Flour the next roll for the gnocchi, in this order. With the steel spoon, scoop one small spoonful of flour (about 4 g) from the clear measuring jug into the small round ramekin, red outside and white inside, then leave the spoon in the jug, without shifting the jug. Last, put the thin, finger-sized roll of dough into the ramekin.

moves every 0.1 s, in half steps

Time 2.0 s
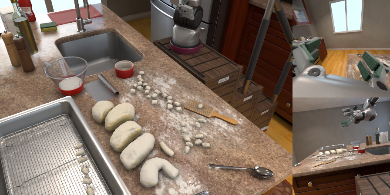C540 R553578479564507424428539443112

R502498502500500500464
R503502492502500502500
R505510477505498505500
R507524452510494513500
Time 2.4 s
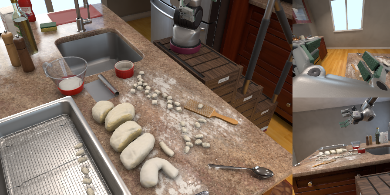C540 R553579475565510425428539443110

R508540430513492518500
R508546414515494522500
R509548410514496524500
R509546410512494525500
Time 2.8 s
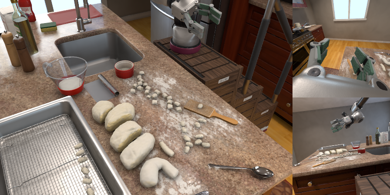C540 R555590457566528430425533442076

R509546408509494523500
R509546408507494523500
R509548408507492521500
R507546408505490520500
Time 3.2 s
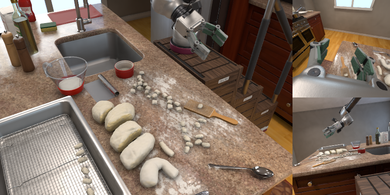C540 R557601437565543437425525439076

R507546408503490518500
R509546410503490518500
R509546410501488518500
R507546408501488518500
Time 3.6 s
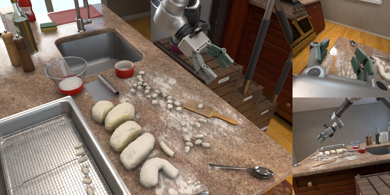C540 R558612417565552445428516432076

R507548410500488516500
R507550410498486514500
R508550412498484514500
R506552412498482512500
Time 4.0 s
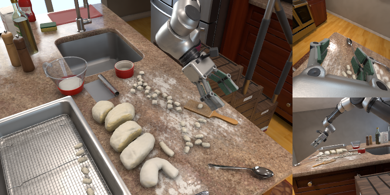C540 R560623397565560453436509424076

R508554414498480512500
R507558418498480512500
R505560424496482515500
R503552439496484513500
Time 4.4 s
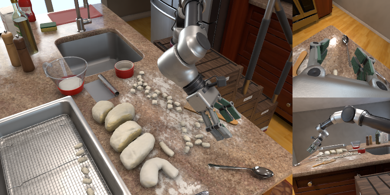C540 R561636379565566462448503415076

R504538457497490508500
R501518478497496505500
R501504494
hold
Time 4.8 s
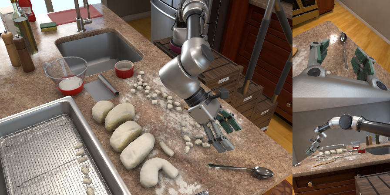C540 R562641375565567464451500413076

hold
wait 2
R501494504
R501492504
R501492504
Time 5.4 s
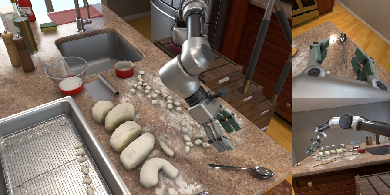C540 R562640375564567463451500413076

hold
hold
R506504499500500500497
R515514494500500500497
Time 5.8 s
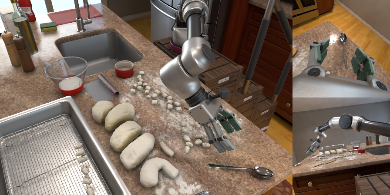C540 R562641375564567463451500413076

R526530486
R536542481
R539550478
R539548476
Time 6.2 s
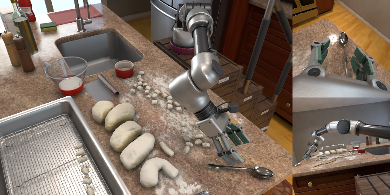C540 R570651370564567464451500413073

R534538481
R525526488
R515512494
R510506497
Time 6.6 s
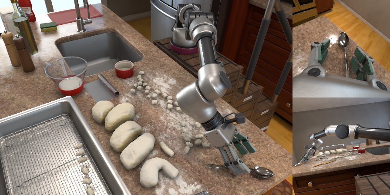C540 R574657367564567464451500413073

hold
hold
R503496504500500498460
R503496504500500498460
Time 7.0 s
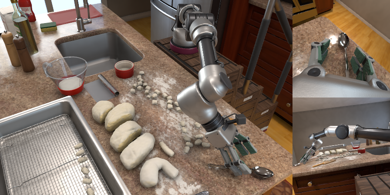C540 R575657367565567464451501413073

R500496502500500500460
hold
R501496504498500500460
R501496504500500500460
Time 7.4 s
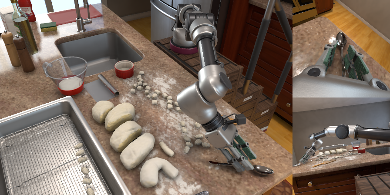C540 R575657367565567463451500413033

R501494504500500500500
hold
hold
hold
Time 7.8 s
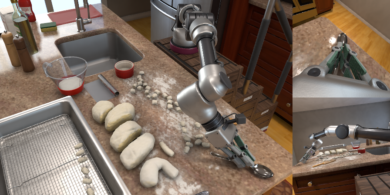C540 R575657367565567463451500413006

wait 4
R500498502500500500513
hold
hold
hold
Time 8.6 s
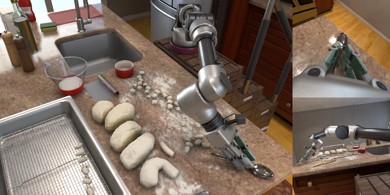C540 R575657367565567464451501413019

hold
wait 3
R503494504500500500481
hold
hold
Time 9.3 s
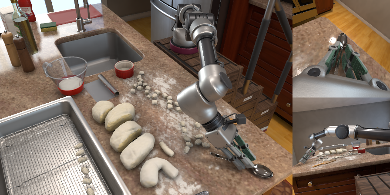C540 R575657367565567464451501413011

hold
hold
hold
R500496502496500503500
R501496504492500503500
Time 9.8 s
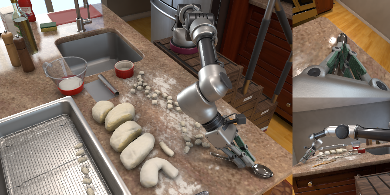C540 R575657367565567463451500413005

R503496504489500506500
R503494506481500511500
R503494508478500513500
R503492508478500513500
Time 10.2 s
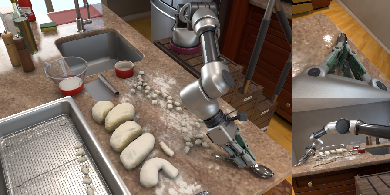C540 R575657367560566455451486414005

R501494506483500510500
R501494506489500508500
R501494506492500503511
hold
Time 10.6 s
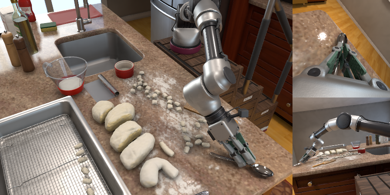C540 R575657368556565448452475416005

hold
hold
hold
hold
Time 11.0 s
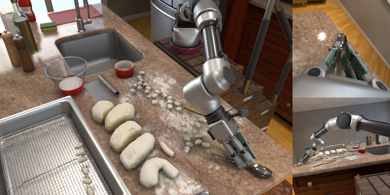C540 R575656368556564448452474416017

R500498502502500500500
R500498502506500497500
R500498500511500494500
R500496498517500490500
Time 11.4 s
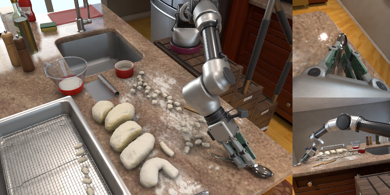C540 R575657368558565451452479415017

R498498498520500487500
R498498498522500487500
R498498500519500489500
R500498502511500494500
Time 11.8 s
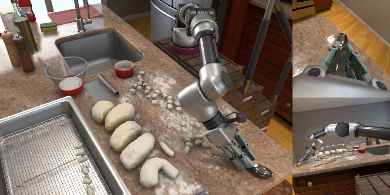C540 R575657367564567461451497413017

R500496502506500497500
hold
hold
hold
hold
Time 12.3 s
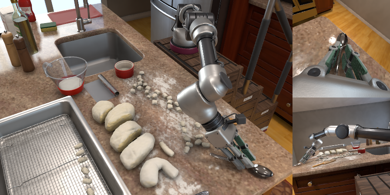C540 R575657367565567463451500413017

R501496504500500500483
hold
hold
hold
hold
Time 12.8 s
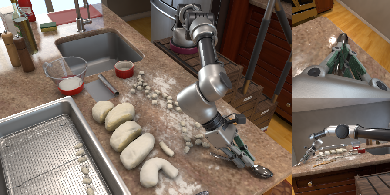C540 R575657367565567463451500413006

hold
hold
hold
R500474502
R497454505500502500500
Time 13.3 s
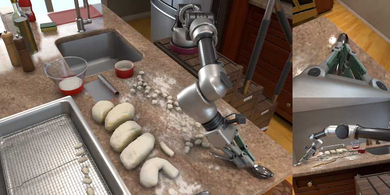C540 R575656367565567463451500413006

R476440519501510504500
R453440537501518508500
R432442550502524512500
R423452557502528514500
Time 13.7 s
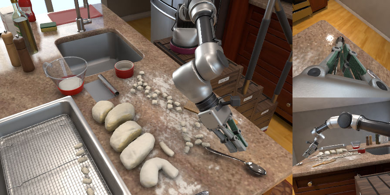C540 R565644373557570456441498420000

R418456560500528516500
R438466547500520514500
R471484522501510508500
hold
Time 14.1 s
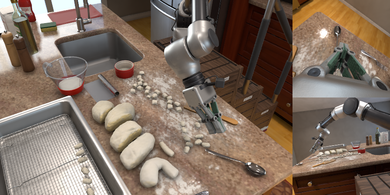C540 R553638382544574449430493429000

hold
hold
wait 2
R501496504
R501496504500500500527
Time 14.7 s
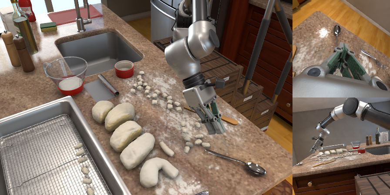C540 R553638382543574449430493429000

R508504499498496498500
R517514492497490496500
R532530481497482492500
R545542473495476491500
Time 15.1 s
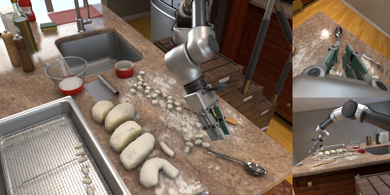C540 R556642379549572452435494425027

R552552470494474489500
R554554470494474489500
R547548473495482493500
R539536478
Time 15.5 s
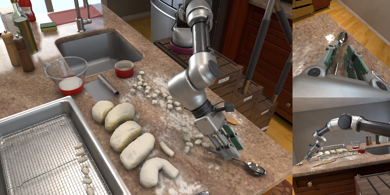C540 R567654372561567459448495415027

R528520486
R515510494
R506504499
hold
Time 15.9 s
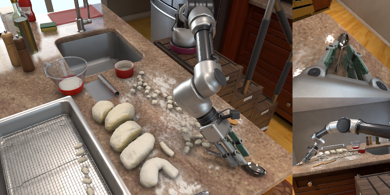C540 R571657370562567459448495415027

hold
R502500502500500500473
hold
hold
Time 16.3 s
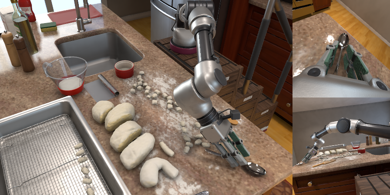C540 R571657370562567459449495414027

hold
hold
hold
hold
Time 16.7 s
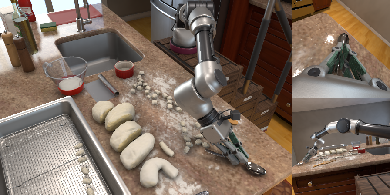C540 R571657370562567459448495415006

hold
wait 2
R498476502
R495452507500502502500
R473436522499510506500
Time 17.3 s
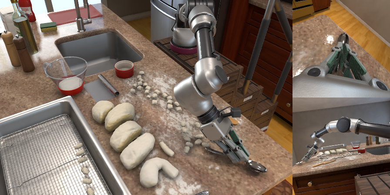C540 R571653370561567458448495415006

R449438540497520510500
R428442551498526514500
R419448558498528516500
R416454560499528518500
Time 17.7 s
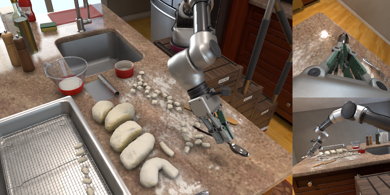C540 R557642379547571448435488425006

R414458563497528519500
R412464563495528519500
R410466563493526519500
R410468563494524517500
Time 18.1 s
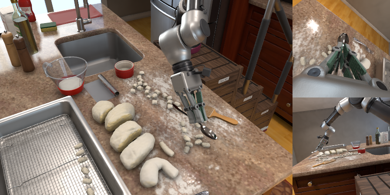C540 R537634392526573437423476440006

R410470563496522517500
R410472563498520514500
R410474563500518512500
R410474565502516512500
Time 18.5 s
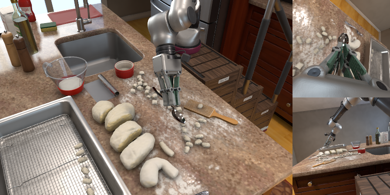C540 R518629406509574433418467452006

R408476566503514510500
R408476566505514507500
R408478566507514505500
R408478566509514507500
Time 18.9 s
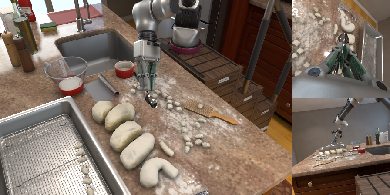C540 R499624420499576435416464460006

R408480566509514507500
R410480565509514505500
R408480564509514505500
R408480566512514502500
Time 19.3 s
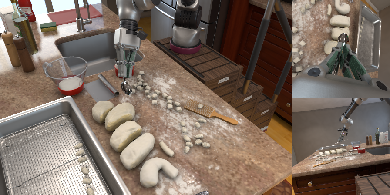C540 R479621434490580440413464466006

R408480566514514500500
R408482566516512500500
R408484566520512497500
R408484566523512495500
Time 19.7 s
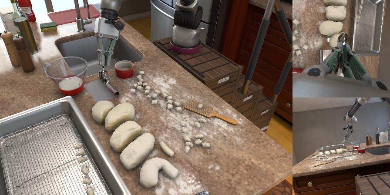C540 R460617448487586451410469469006

R409484567525512492500
R409484567527514492500
R409484567529514490500
R409484567531514490500
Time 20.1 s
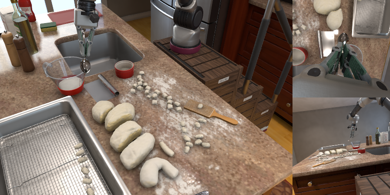C540 R440614462490595469406481473006

R409486567529514490500
R412486565527516492500
R420488560525516492500
R440490545521512493500
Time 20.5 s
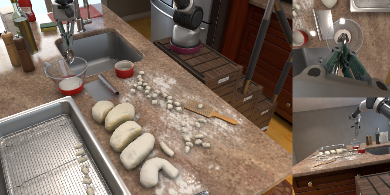C540 R422612475494599489402492480006

R462494530514508496500
R484496514
R495496505502500500500
hold
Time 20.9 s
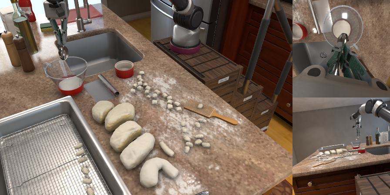C540 R416611479496600495402495483006

hold
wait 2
R504498499
R506498497
hold
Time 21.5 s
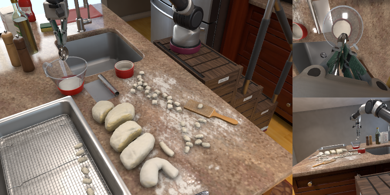C540 R417612479497600495402496483006

hold
hold
R507518491509502505500
R511542480517504508500
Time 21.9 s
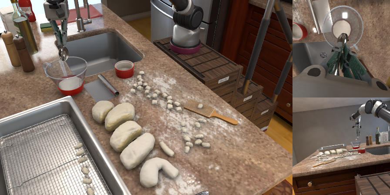C540 R417613478496600497402495483006

R512566474528504510500
R511574476532504510500
R509576480529504508500
R506566487521504507500
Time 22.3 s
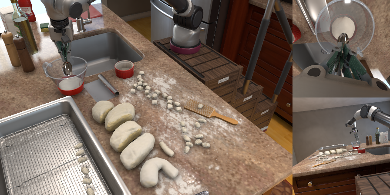C540 R419629473490598519401493485006

R503550493510502503500
R503536495500500500500
R504526497494498499500
R503522495488498498500
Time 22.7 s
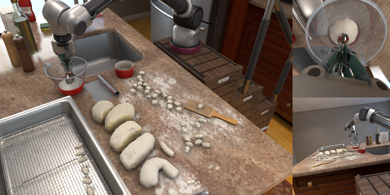C540 R419639472489597522401492485006

R502516488479496497500
R504506483473496494500
R504490485473496494500
R503474490475496493500
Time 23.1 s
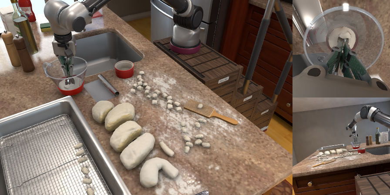C540 R420641468492600505402493484006

R501460496481498495500
R500456502483498494500
R497462508479496493500
R494472515472496490500
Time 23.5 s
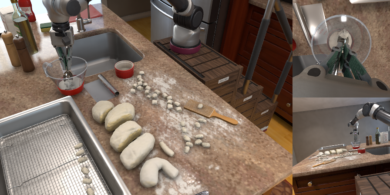C540 R419633468496599490402495483006

R495476519466496489500
R495476519464496489500
R496476517464496489500
R496478515464496491500
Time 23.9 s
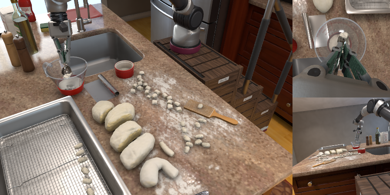C540 R418629471505594465402498481006

R498478512465496493500
R497478510467496493500
R499482508477496493500
R501488506485498496500
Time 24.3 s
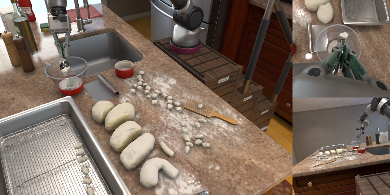C540 R417625473510583445402498479006

R502492502
R502494502498500500500
R502496502
hold
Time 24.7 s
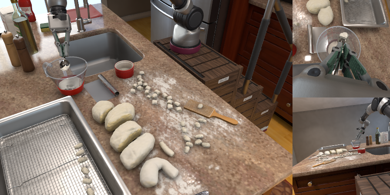C540 R417624474511581443402498479006

hold
hold
R502498500504498501500
R502498498510494503500
